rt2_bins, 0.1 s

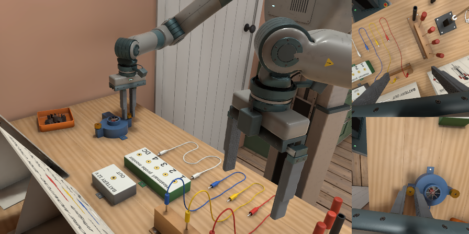R 583 -262 854, 0 0 -100, 98 19 0, 23. L 579 428 1036, 0 0 -100, 0 100 0, 128. Base. Camera 915 746 1396, -42 -78 -46, -89 45 5

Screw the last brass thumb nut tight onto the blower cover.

0 128 128 128 127 128 105 255 128 128 128 128 128 128 0 128 128 128
